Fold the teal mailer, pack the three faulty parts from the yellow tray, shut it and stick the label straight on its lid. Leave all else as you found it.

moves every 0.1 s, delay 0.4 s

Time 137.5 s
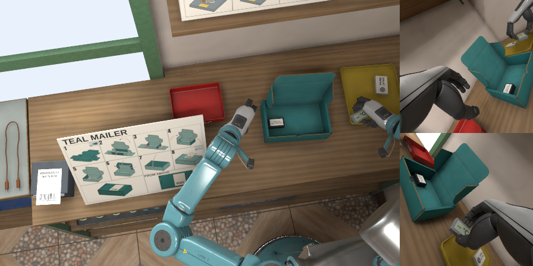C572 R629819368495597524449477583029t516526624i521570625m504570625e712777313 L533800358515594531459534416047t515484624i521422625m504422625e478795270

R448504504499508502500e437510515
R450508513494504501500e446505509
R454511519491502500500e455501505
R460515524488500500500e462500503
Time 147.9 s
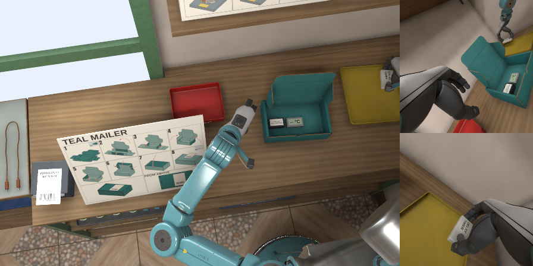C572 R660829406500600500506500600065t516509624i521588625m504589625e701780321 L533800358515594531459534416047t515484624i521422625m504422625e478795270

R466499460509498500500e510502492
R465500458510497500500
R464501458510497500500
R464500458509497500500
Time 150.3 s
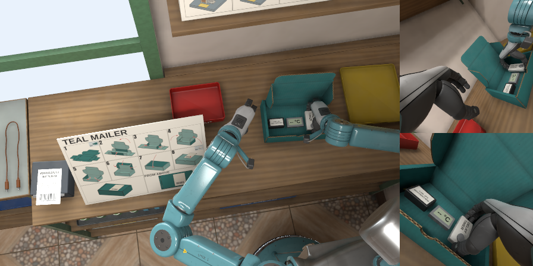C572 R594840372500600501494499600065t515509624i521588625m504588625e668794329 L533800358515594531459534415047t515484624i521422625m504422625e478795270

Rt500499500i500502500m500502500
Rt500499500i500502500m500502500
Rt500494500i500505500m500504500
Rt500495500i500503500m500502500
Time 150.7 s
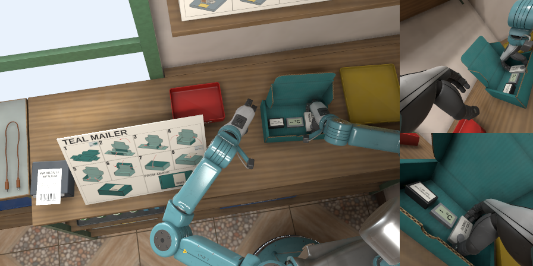C572 R595842372500600500494500600068t515507624i521589625m504589625e668795329 L533800358515594531459534416047t515484624i521422625m504422625e478795270

Ri499500500
Ri500498500m500499500
Rt500497500i500502500m500502500 L502496503500499499500t500499500i500501500m500501500
L506490510499497497500
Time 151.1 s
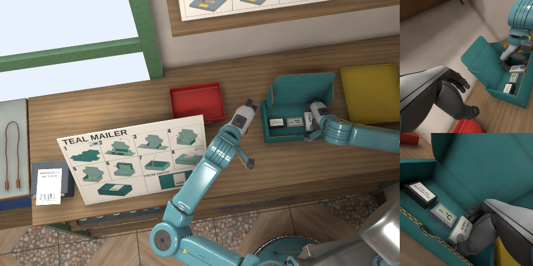C572 R595842372500600500494500600075t515503624i521593625m504593625e668795329 L533800358515594531459534416047t515484624i521422625m504422625e478795270

R500494499502500500500 L511482519498494495500t501497500i500502500
R500484498506500500500 L516474528497491493500t501488498i500508499m500504499
R500471496512500501500 L519468533496490491500t500496500i500504500m500504500
R500460493518500501500 L520466534496489490500t501491499i500506499m500504500
R501463489518500501500t500502500i500499500m500499500 L522469532497490491500t500502501i500500501m500501501
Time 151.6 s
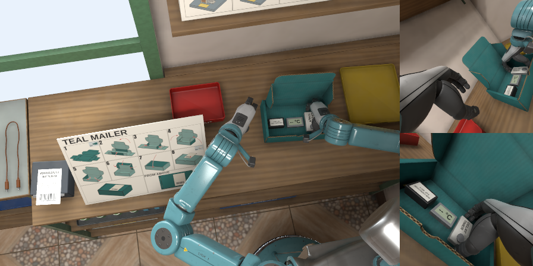C572 R595842372500600500494500600081t515499624i521595626m504594625e668795329 L534798360516594530461534415046t515484624i521423625m504423625e479795273

R501478486512500501500t500507501i500496501m500497500e504494502 L525474529497490491500t500497500i500503500m500501500
R501489482509500501500t500513501i500492501m500495500 L531481524498491491500t500493499i500506499m500503499
R502490475510500501500t500499500i499500500m500499500 L538489518499492491500t500502501i500499500m500501500
R508490474507499504500t500503500i500498500m500498500 L542496513500493491500
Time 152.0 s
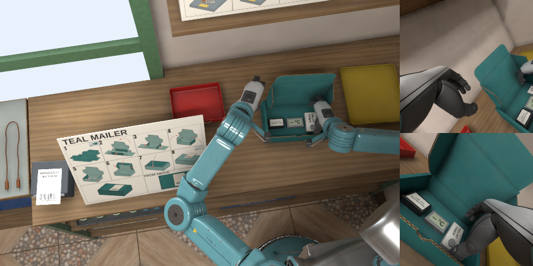C572 R595831371499599517494483598082t515499624i521595625m504595625e670793329 L542786373524593527478533408034t515477624i521428625m504427625e489791289

R518493482501498511500t500495499i500502499m500501500 L544499510501494492500
R529496492493496518500t500495499i500502499m500502500e555501484 L541501508501495493500t500503500e524501512
R538498499487494523500e573495473 L532501506500496494500
R541499503484494525500t500495500i500504500m500504500e578490462 L519500504500497496500
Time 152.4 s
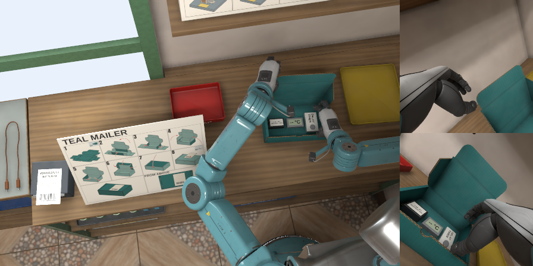C572 R595823364497594534494466594069t515507625i521590626m504592625e671792330 L555778383532591527494531405026t516472624i521433625m504429625e502786301

R540500505483493526500t500497500i500503500e572485455 L508500502
R533501511483493526500t500496500i500504500m500504500
R522503518483494526500t500497500i500503500m500503500
R512504524484494525500t500495500i500505500m500505500 L499501500
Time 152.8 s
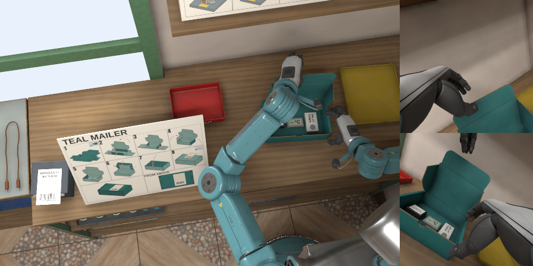C572 R603821359478593529497469595076t515502624i521592625m504593625e692793323 L571777387539587530504531405035t515478625i521428625m504428625e512787307

R507504525486495523500
R506503525487496521500
R505504524488496519500t500497499i500503500m500503500e494507504
R504505524489497518500m500503500e488522504
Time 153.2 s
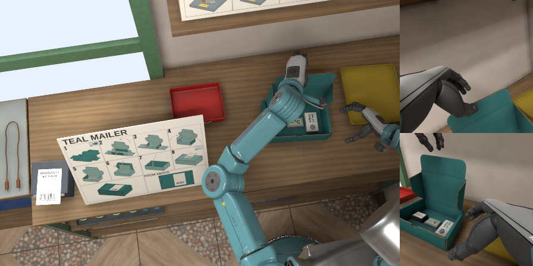C572 R617821360444583504494492599085t515497624i521597625m504597625e715787307 L574777387541586530506531405035t515478624i521428625m504428625e514787307

R503505521489497517500t500497499i500503499m500503500e484531502
R503504517491497515500i500501500m500502500
R503503512494497512500
R501502506497498507500
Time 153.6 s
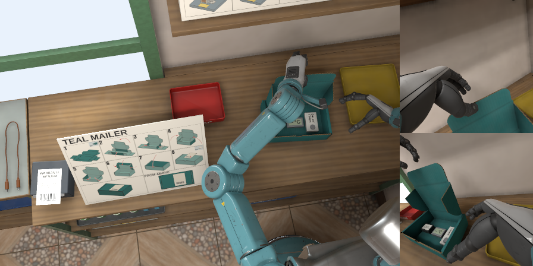C572 R619822370421559484487509599094t515492624i521601625m504601625e715787306 L574777387541586531506531405035t515478624i521428625m504428625e514787307

hold
hold
hold
R495502500
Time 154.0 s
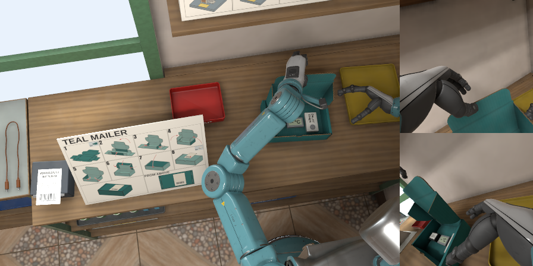C572 R620823378410534472478519596096t515490623i521605625m504604625e708798308 L574777387541586531506531405035t515478624i521428625m504428625e514787307

R488505501
R478509502500501500500
R472512502 L500502500t500498500i500502500m500502500
R469513503 L500512500498501500500t500495499i500503499
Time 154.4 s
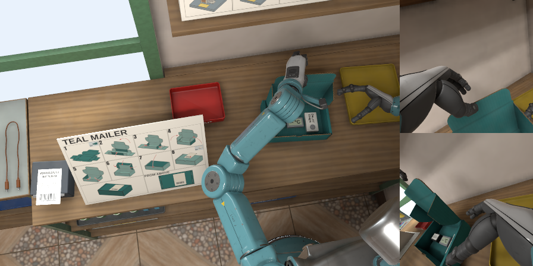C572 R620823379410532471477520595096t515489623i521604625m504604625e708799308 L574777387541586530506531405035t515478624i521428625m504428625e514787307

R470513502 L499522499497501500500t500497500i500502500m500502500
R479513500 L499523500t500495499i500503499m500502499
R490513497 L500517500499500500500t501488497i500508498m500504498
R497510497 L501509500t500498500i500503500m500504500
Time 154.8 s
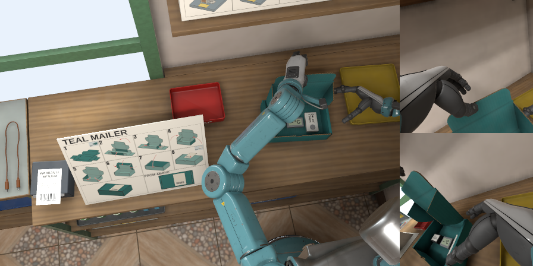C572 R612826379409532472477520595096t515489623i521604625m504604625e703802310 L574778387541586530506531405035t515478624i521429625m504428625e514787307

R499507497 Lt500496499i500502500m500502500
R500504498 Lt499505502i500497502m500499502
Lt499500501i500502501m500503501
Rt496500500 Lt500492498i500506498m500503499
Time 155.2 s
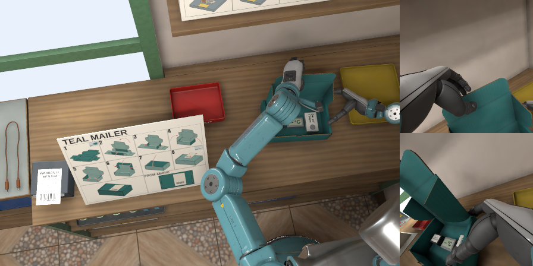C572 R603831380410532472477520595096t515489623i521604625m504604625e697805313 L574785387541587528505528404027t516473624i521432625m504431625e513791305

Rt495500500 Lt500500501i500502500m500502500
Lt501495499i500504499m500503499
Rt494501500 Lt501487495i500509497m500506498
Lt500499500i500501500m500501500
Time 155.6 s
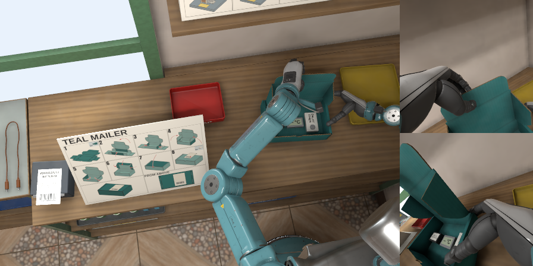C572 R603833379409532472478520595096t518489623i521604625m504604625e696806312 L574787387541587527505528404022t515470624i521434625m504433625e513792305

Rt493501499 Lt500494498i500503499m500502499
Lt501488496i499508498m500504499
Rt493500499 Lt503474487i499517492m500509496
Rt492500499 Lt503477489i499515493
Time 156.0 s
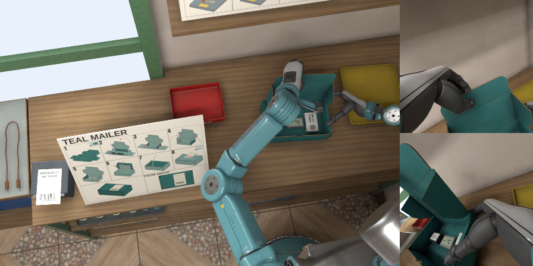C572 R603833379409532472478520595096t518489624i521604625m504604625e696806312 L574787387541587527505528404014t516466624i521439625m504437625e513792305

Li499517493m500506498
Li499517492
Rt492501499 Lt503479489i500519492m500506498
L499500500t503478489m501507497
